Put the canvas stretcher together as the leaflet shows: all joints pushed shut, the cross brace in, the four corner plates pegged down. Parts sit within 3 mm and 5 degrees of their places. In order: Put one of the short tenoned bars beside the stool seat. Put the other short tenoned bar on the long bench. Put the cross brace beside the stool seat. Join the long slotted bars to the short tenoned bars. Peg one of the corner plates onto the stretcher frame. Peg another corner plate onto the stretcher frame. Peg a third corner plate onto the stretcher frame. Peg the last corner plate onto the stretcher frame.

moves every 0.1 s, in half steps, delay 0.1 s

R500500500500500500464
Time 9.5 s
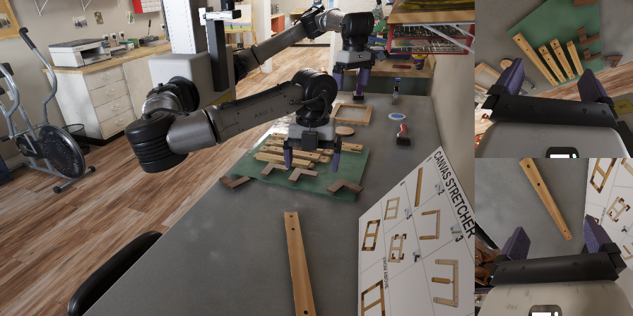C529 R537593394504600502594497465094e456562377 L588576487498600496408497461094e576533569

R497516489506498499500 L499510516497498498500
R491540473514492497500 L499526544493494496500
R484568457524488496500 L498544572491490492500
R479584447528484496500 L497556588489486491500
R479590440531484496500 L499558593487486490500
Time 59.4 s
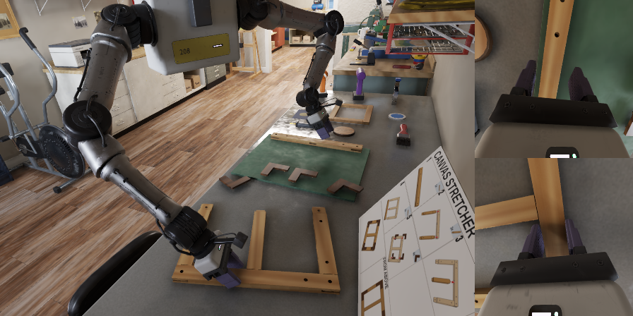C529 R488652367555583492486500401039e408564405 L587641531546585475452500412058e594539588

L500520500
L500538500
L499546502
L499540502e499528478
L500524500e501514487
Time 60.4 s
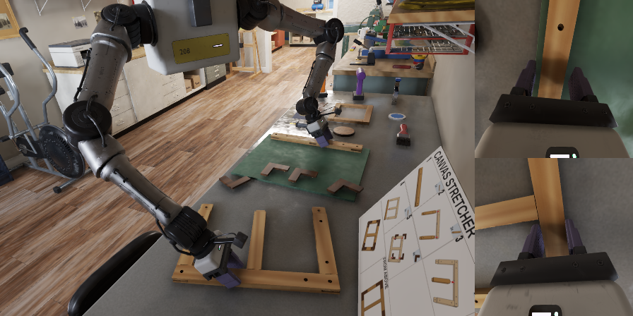C529 R488652367555583492486500401039e408564406 L587650531546585475452500412058e594546584

L500500500500500500460
L500500500500500500460
L500500500500500500460
L500496500
L500478500
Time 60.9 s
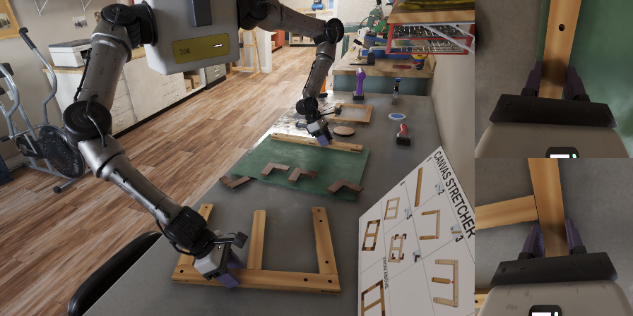C529 R488652367555583492486500401039e408564406 L587650531546585475452500412039e594546584

L500460500
L500464500
L500482500
L500494500
hold
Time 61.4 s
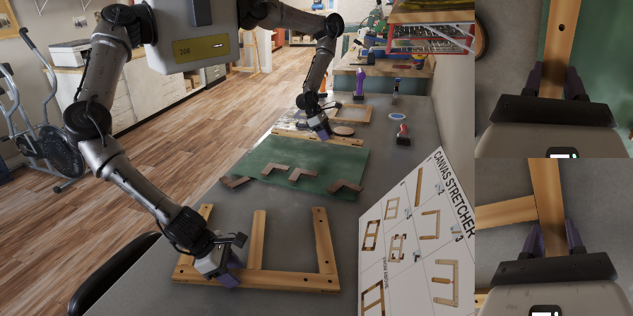C529 R488652367555583492486500401039e408564406 L586644531546585475452500412039e594541586

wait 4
L499500502
hold
hold
hold
L490476486500498500500
L477456469500496500500
L460462440499494502500
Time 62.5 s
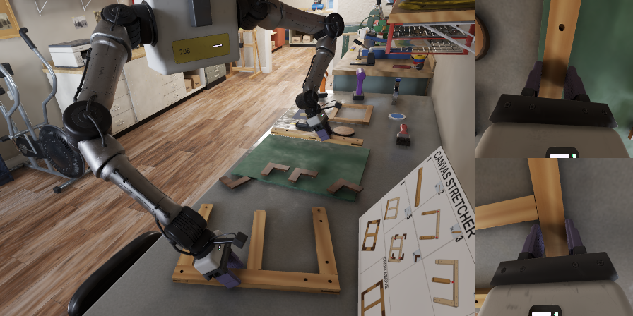C529 R488652367555583492486500401039e408564406 L586642531547585475453500412039e594541586

L444484416499492502500
L434498402500490500500
L432500401500488500500
L432500404500488500500e490580407
L432500404500490500500
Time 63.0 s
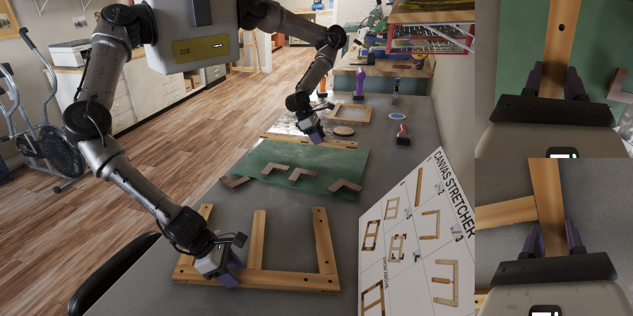C529 R488652367555583492486500401039e408564406 L572637510548585479460500408039e594555573

L434500402500490500500
L432500404500490500500
L431498406500490500500
L432498404500490500500
R500500500500500500500 L432500404499490502500
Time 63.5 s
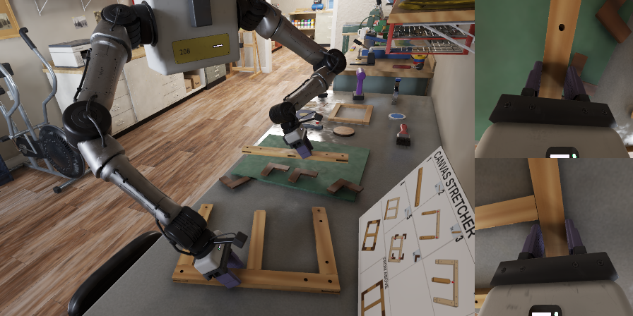C529 R488652368555583492486500401039e408564406 L554637485550585484469500405039e587573548

L432500404499490502500
L431500406500488500500
L432498404500488500500
L432498404500490500500
L434500405499490502500
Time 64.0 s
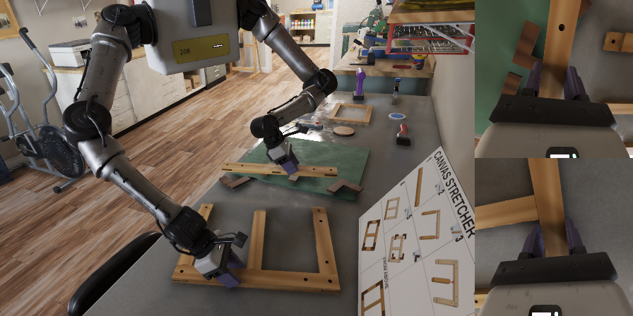C529 R488652368555583492486500401039e408564406 L537637460552585489479500402039e571585522

L440516415499492502500
L450532429500494500500
L471552459500496500500
L489564484
L500556500
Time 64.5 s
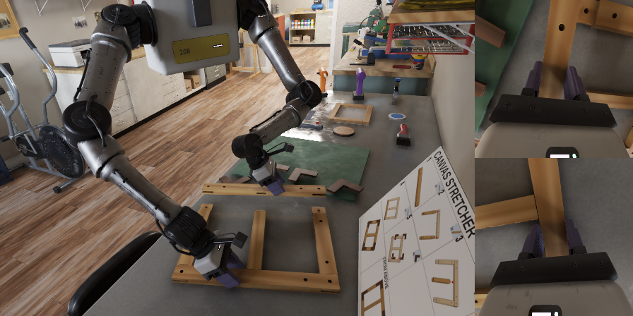C529 R488652367555583492486500401039e408564406 L523643440552585493486500401039e552589504

L501536503
L502518501
L502508501
hold
hold
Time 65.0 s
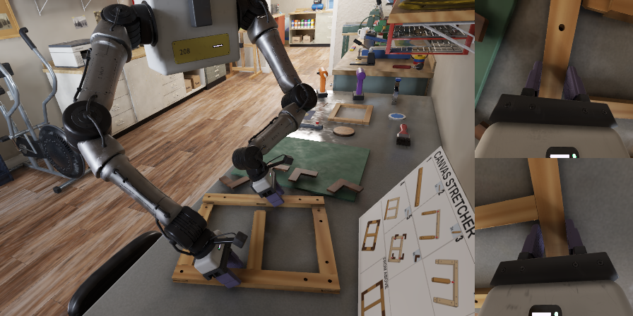C529 R488652368555583492486500401039e408564406 L523652440552585493486500401039e549591504

L503500499500498500500
L504500498
L503500495500496500500
L501500494500496500500
L499500494500496500500
L499500494500496500500
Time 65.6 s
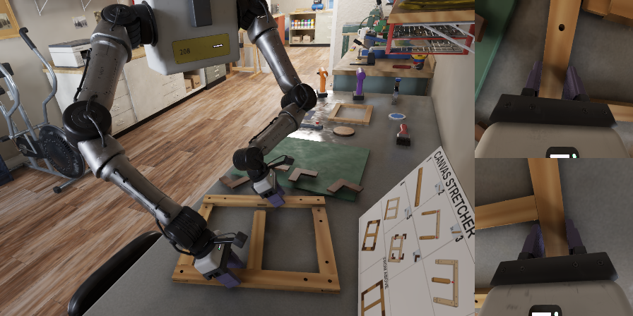C529 R488652368555583492486500401039e408564406 L524652439552585494488500401039e549591504

L498500496
L496500495
L496500495499502502500
L496500491499504502500
L498500492500506500500
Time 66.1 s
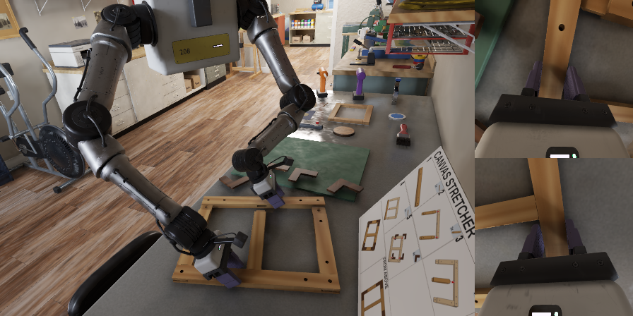C529 R488652368555583492486500401039e408564406 L523652438552585495490500401039e548591503

L498500492
L500500496500502500500
hold
hold
L500500500
L499500497
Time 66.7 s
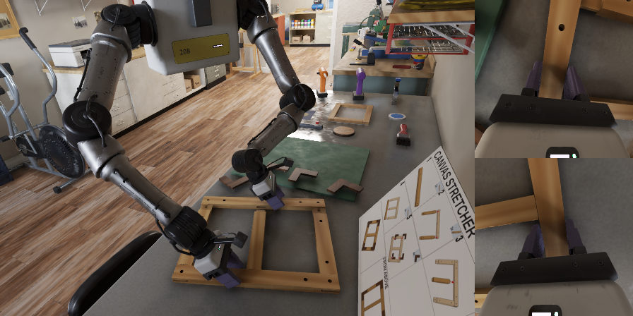C529 R488652368555583492486500401039e408564406 L523652437552585493487500401039e547591502

L497500489
L495500478
L494500472
R500500500 L494500475
L497500482
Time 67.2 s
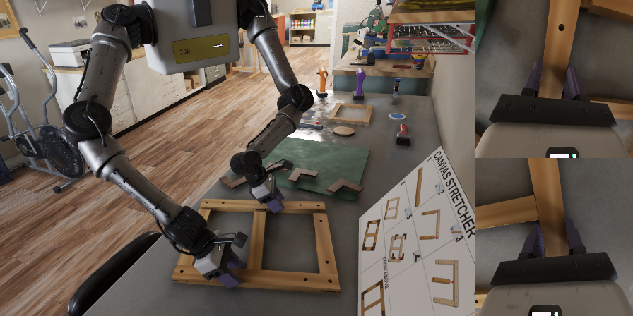C529 R488652367555583492486500401039e408564406 L522652432552585493487500401039e545590499

L498500485
L498500485
L498500485
L500500493
L499500502
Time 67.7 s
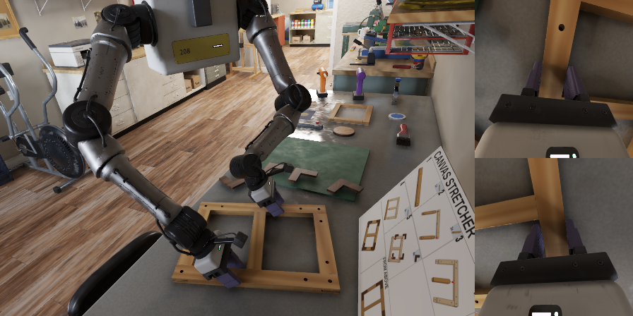C529 R488652367555583492486500401039e408564406 L522652428552585493486500401039e542589496

hold
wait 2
R500500500500500500514 L502500501500500500514
hold
hold
L500500500
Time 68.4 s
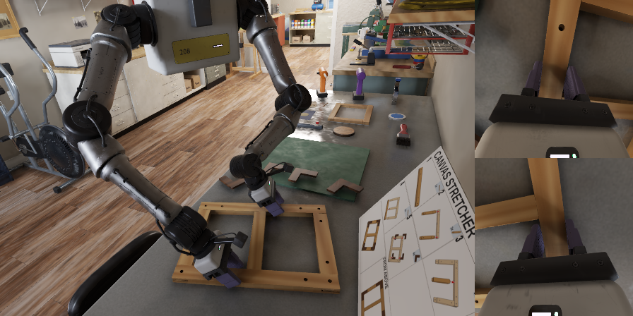C529 R488652368555583492486500401039e408564406 L522652429552585493487500401039e542589496

hold
hold
hold
hold
R502484501 L500484500
R500452500 L500452500e522484495
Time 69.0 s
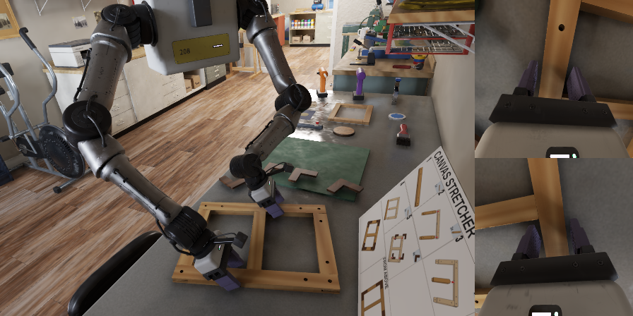C529 R488652368555583492486500401053e408564405 L522652429552585493487500401053e542589496

R499424497e473436471 L511430512498504499495
R500412496e471430470 L530426535499508497500
R502428501e476444478 L549444566500514496500
R501458506 L563470584500518493500
R501482503 L571486594498522492500
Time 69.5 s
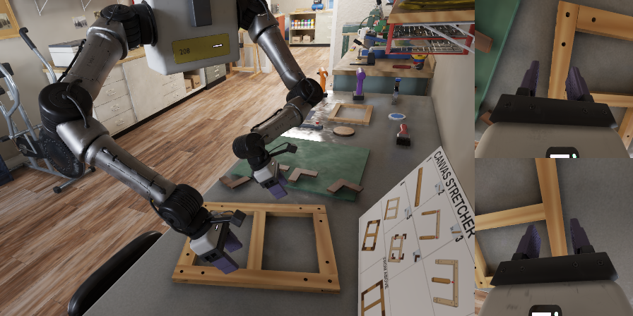C529 R488636367555583492486500401053e402551400 L527638436553584489481499402048e556585501

L572492596498522492500
R500498500 L570492595497522493500
L570492593497522493500
L566496591500520493500
L563502584500520493500
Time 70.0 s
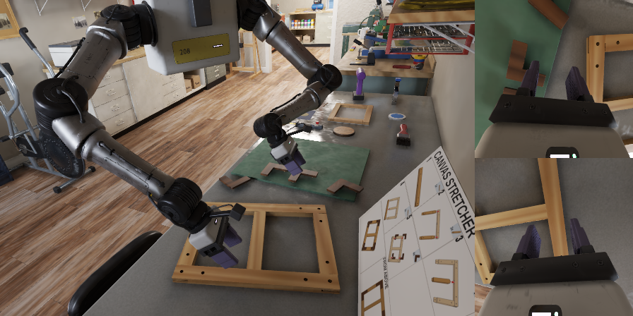C529 R488633368555583492486500401053e401549399 L545634460555580476462499407048e578579525

L547512565499516494500
L526522535
L508522510
hold
L500504500
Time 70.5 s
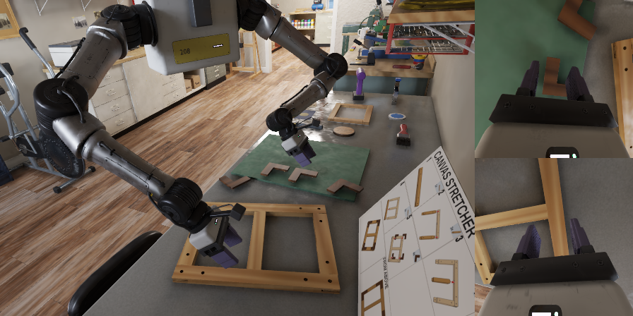C529 R488633368555583492486500401053e401549399 L554638474555578470452500412048e586574539

hold
hold
hold
hold
R503500499 L501498498
hold
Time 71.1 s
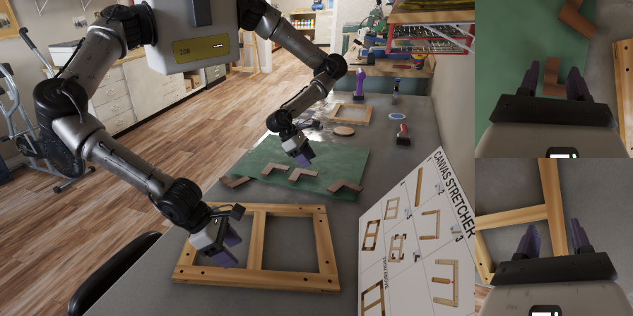C529 R488633368555583492486500401053e401549399 L554638474555578470452500412048e586574539

hold
hold
hold
L500520500
L500540500
L497548501
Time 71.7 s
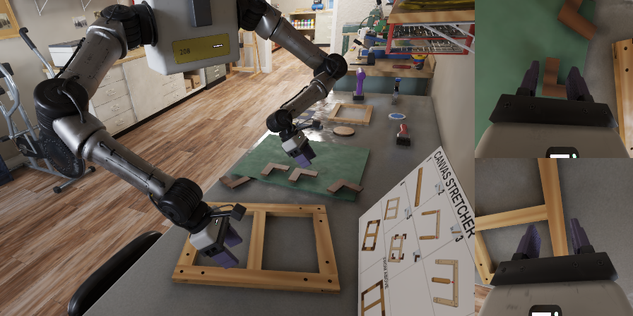C529 R489633368555583492486500401053e401549399 L555639473555578470453500412048e585575539

L499540502
L500524500
hold
hold
L500500500500500500460
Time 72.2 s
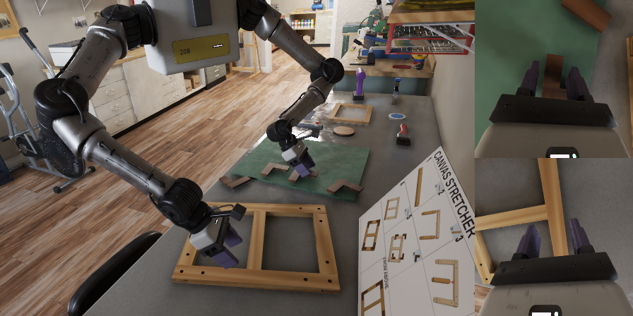C529 R489633368555583492486500401053e401549399 L554648473555578470452500412048e583578539

L500500500500500500460
L500500500500500500460
hold
hold
L500500500500500500462
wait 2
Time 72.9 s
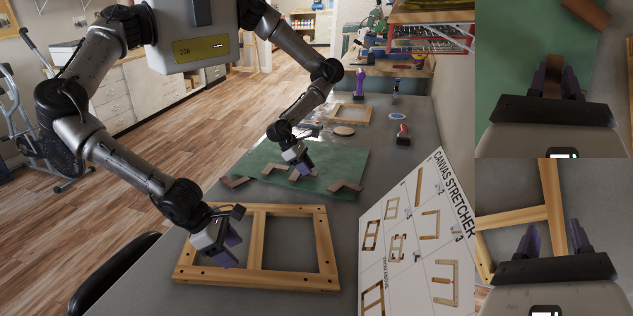C529 R489633368555583492486500401053e401549399 L554648473555578470452500412029e583578539

L500496500
L500478500e509486496
L500460500
L503464499
R500500500 L501482498
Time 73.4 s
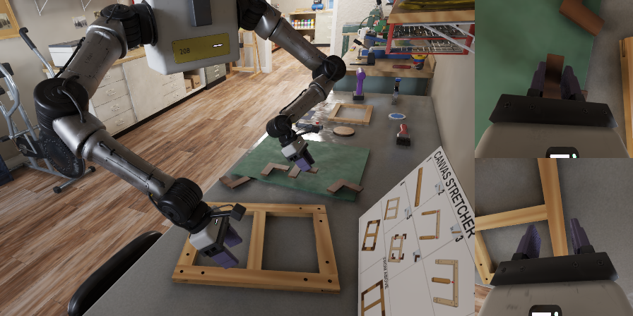C529 R489633367555583492486500401053e401549399 L554642473555578470452500412029e584576538

L500494500
hold
hold
hold
R501500533498492499495 L499476490500506500500
R503502568499484497500 L498454473500514500500
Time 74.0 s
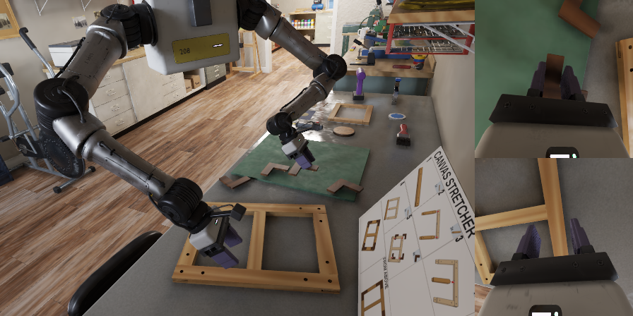C529 R489633368555583492486500401053e401549399 L555641473555578470452500412029e585575538

R504502599501480498500 L499460452500526500500
R505504614501476498500 L497484437500536500500
R504502623501474498500e474520512 L495498429500540500500
R503504624501472498500e466544524 L495500429500542500500
R506502624502472497500e467558531 L496500431500542500500
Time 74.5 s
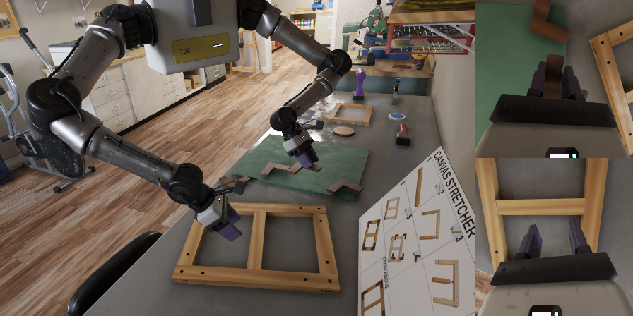C529 R489634392557582502504500400048e396550400 L554634461547578458433500426029e588570533

R507504622500474496500e470564538 L496500431499542502500
R507502622500474496500e476568542 L494498433499540502500
R507502622501474498500e483570546 L494498433500540500500
R507502622501472498500e489572552 L494500433500542500500
R507502622501472498500e493572557 L494498433500542500500
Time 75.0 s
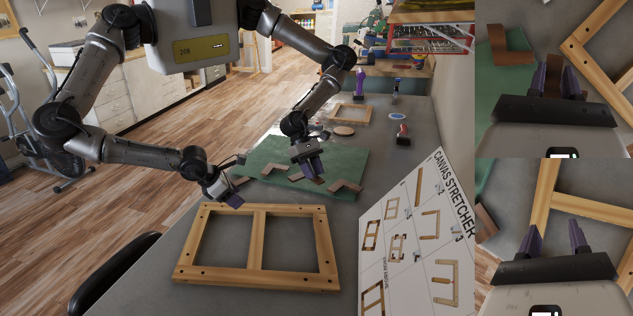C529 R490634424557581516528500404048e389566410 L553634443528578444411500455029e589564524

R505504621502474497500e497572562 L496500434500540500500
R507504622502474497500e502572565 L493500435499540502500
R508504620501474498500e512558552 L494500433499540502500
R508504616501474498500 L493500435500540500500
R505516595501478498500 L495510436500538500500
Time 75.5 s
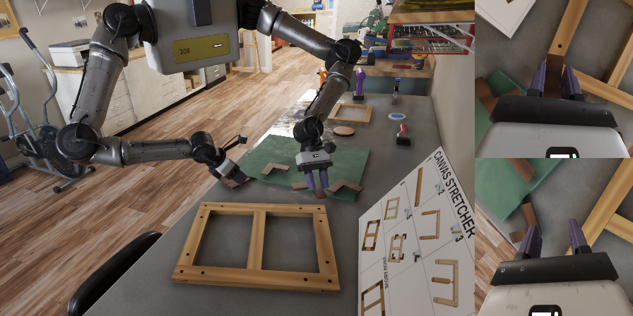C529 R492635455552580530550500413048e389584425 L551635425506578438400500491029e588558513

R502528569501484498500 L496522446500532500500
R500526538 L497536467500520500500
R499518513 L500542488
L499532502
R500502500 L499514502
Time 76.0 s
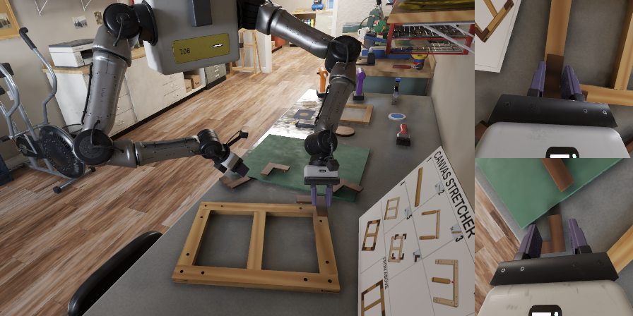C529 R493640470549579537560500420048e392590431 L551641414491578438401500514029e583555501

L500504500
hold
L500502500
hold
hold
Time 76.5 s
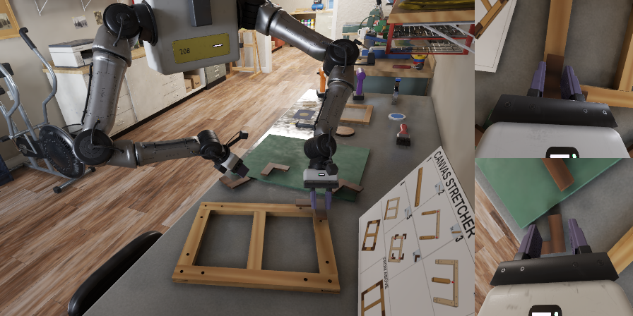C529 R492640471549579537560500420048e392590431 L550643414491578438401500514029e582557501

hold
L501504503
L501510503
L500514500
L498516499
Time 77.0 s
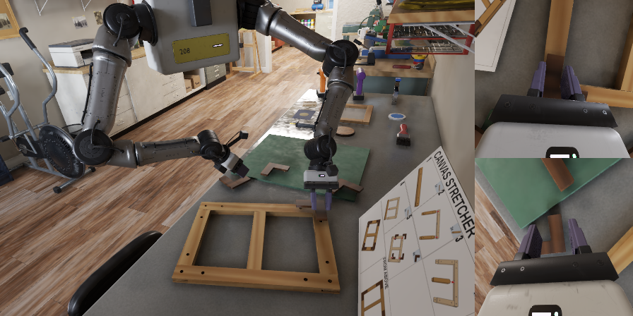C529 R493640471549579537560500420048e392590431 L551645415491578438401500514029e582557501

L498516499
L500516500
L500510500
hold
hold
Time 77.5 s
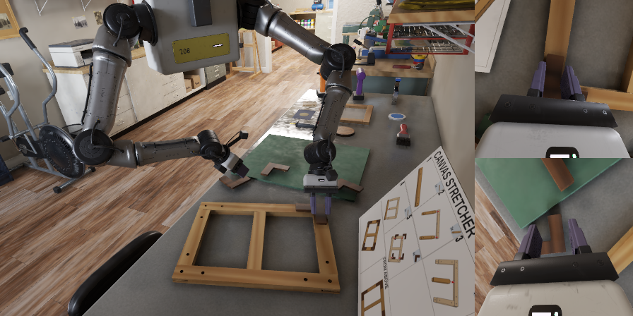C529 R493640470549579537560500420048e392590431 L550648414491578438401500514029e580560500

hold
L500498500500500500514
hold
hold
hold
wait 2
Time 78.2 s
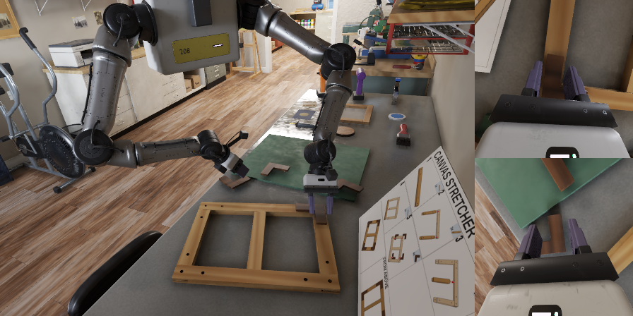C529 R493640470549579537560500420048e392590431 L550648414491578438401500514043e580560500

R500502500499500502500 L500494500
R500516500496500507500e507510511 L500470500
R502530501494500510500e510522525 L500442500
R502542501495500508500 L502430501
R500544500 L502438501
